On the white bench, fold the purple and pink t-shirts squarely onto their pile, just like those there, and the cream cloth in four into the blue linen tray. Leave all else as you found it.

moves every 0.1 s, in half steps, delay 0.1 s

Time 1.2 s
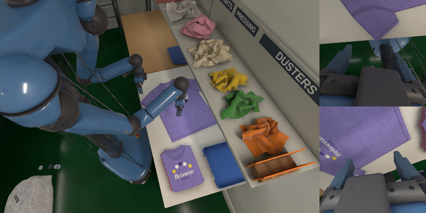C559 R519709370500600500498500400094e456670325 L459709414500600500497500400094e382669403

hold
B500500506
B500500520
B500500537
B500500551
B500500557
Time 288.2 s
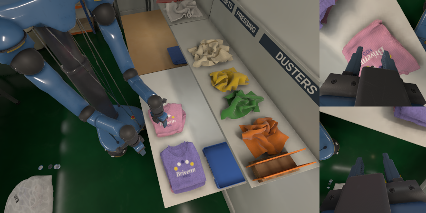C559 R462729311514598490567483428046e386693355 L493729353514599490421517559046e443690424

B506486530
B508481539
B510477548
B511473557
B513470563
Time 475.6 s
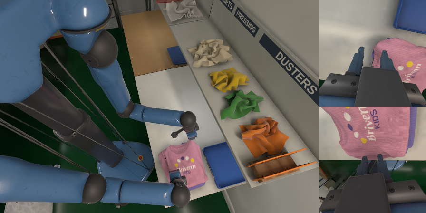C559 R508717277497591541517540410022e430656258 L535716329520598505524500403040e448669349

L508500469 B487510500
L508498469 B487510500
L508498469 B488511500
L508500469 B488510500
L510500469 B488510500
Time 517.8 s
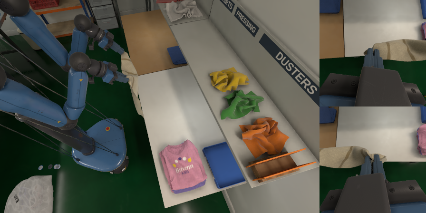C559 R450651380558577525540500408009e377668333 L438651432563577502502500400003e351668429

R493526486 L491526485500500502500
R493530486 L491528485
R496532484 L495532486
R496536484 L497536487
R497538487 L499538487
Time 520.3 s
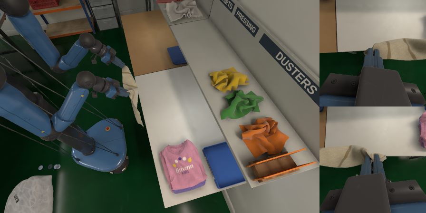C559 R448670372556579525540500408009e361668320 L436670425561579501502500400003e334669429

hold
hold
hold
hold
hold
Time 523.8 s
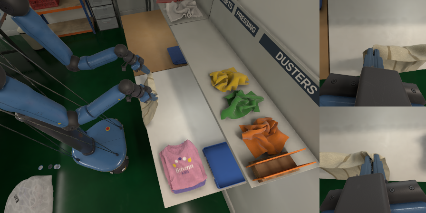C559 R484694381556579524540500408009e382667332 L472694433561579501502500400003e359667429

R551518511 L551520511
R550518513 L551518511
R550516513500500498500 L552516513500500498500
R553514511 L552514513
R553512511500500498500 L552512513500500498500
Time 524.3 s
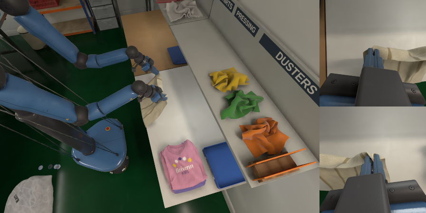C559 R499700384556579525540500408009e394664337 L487700436561579501502500400003e372663431

R552512513501500496500 L552512513501500496500
R552512513 L552512513
R550508513 L549510512
R545504511500500498500 L545506511500500498500
R533504508 L533504508
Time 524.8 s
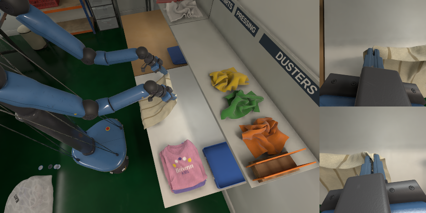C559 R515704387558578525540500408009e407658341 L503704440563578501502500400003e386656432

R524502504 L523500506
R512500501 L512498503
hold
hold
hold
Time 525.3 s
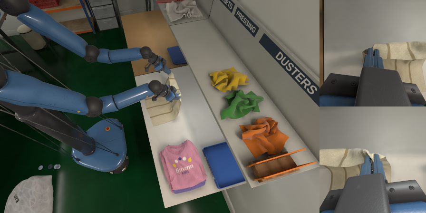C559 R520704388558577525540500408009e412654343 L508704441563577502502500400003e391652433

L498500500
hold
hold
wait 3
R492506498 L492506498
R483514496 L484514496
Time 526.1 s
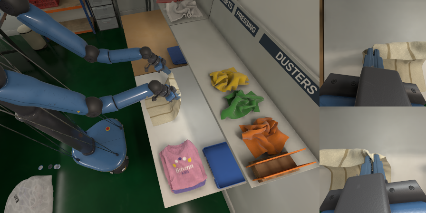C559 R520705388558577525540500408009e412654343 L508705441563577502502500400003e391652433

R473522493 L475524492
R467528492 L469528490
R465532491 L465532491
R465532491 L465530491
R465530491 L467530492
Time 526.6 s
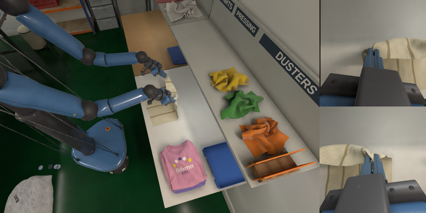C559 R512712386558577525540500408009e405659341 L500712439563577502502500400003e385657432

R465532491 L467532492
R463532491 L465532491
R463532491 L465532491
R465530491 L465530491
R465530491 L463530491
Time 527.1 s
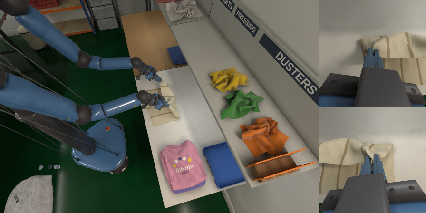C559 R503720384558577525540500408009e396663337 L492720437563577502502500400003e376661431

R463532491 L465530491
R463530491 L465530491
R465530491 L463532491
R465532491 L465530491
R463532491 L465530491
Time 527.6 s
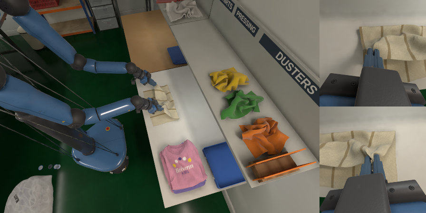C559 R492730382558577525540500408009e388666334 L480730434563577502502500400003e367664430

R463530491 L463532491
R463530491 L463532491
R464530489 L463530491
R464530489 L465530491
R465528491 L465532491
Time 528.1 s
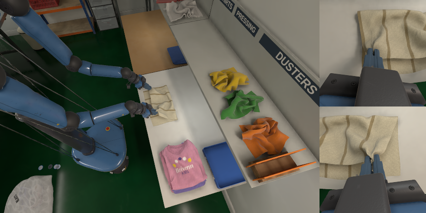C559 R482738379558577525540500408009e380667331 L470739432563577502502500400003e358667429

R467528492 L467530490
R471526491 L471524491
R477518492 L479518495
R483512496 L484514496
L492506498
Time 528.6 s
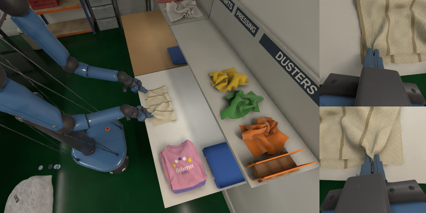C559 R474745377558577525540500408009e375668328 L463745430563577502502500400003e353668429

hold
hold
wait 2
R497500495 L497500497
R494502492 L493502494
R492502490 L489504493
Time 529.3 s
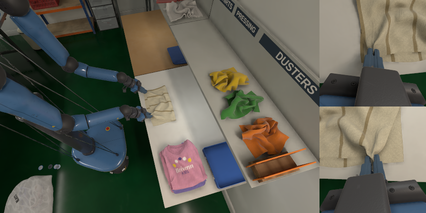C559 R473746377558577525540500408009e374668328 L462746430563577502502500400003e352668429

R491502487 L489502493
R489504485 L490502491
R491504487 L490502491
R494502490 L491502494
R496502493 L495502495
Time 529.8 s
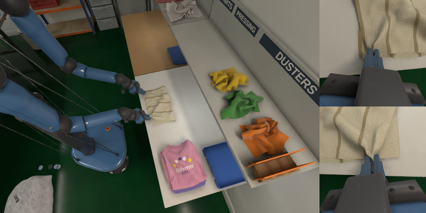C559 R471747373558577525540500408009e371669326 L459747428563577502502500400003e349668428

hold
hold
hold
R501498494500500500513 L497498505500500500513
R503496488500500498535 L495498511500500500529
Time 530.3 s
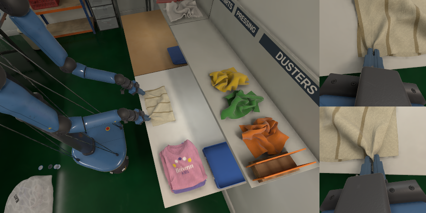C559 R470747372558577525540500408009e370669326 L458747427563577502502500400003e349668428

R502496484 L496496516
R501496486 L499494514
R502496490 L498496510
hold
R500498498 L500498502
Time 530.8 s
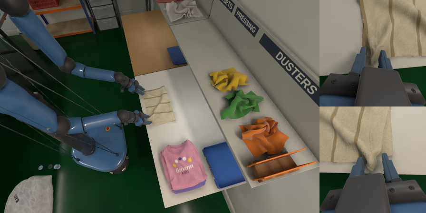C559 R471746369559577525540500408043e369669325 L458746430563577501502500400032e347668429

R500494500 L500494500
R494482499 L494484499
R489470495 L488470499
R481454493 L480452497
R477444494 L477442494
